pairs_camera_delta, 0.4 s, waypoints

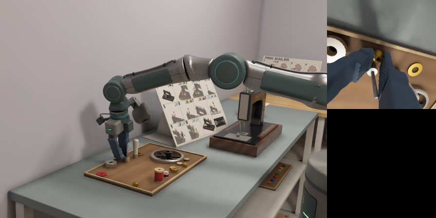R -144 161 1423, 5 92 40, 47 -37 80, 14. Base. Camera 521, 5 -97 -23

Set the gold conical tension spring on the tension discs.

position x=+36 y=-139 z=-16 rotation rx=-0.2 ry=+4.8 rz=+1.1 grip=-2
